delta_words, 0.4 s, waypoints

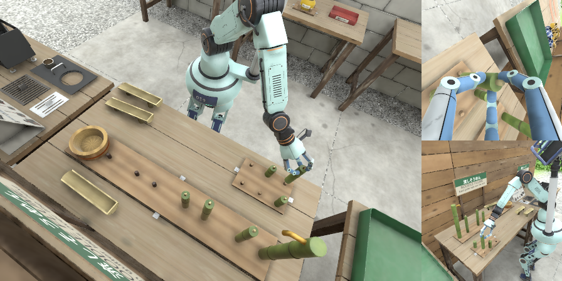R 442 690 330, 62 68 -39, -17 -37 -91, 26, tips 0 -20 146, 18 10 146, -20 11 146. Base. Camera 891, 9 84 53, 99 -11 0

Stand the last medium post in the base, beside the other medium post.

R left 88 up 32 near 2 cw 9 close 14t500512495i484491492m516490492 B500500500
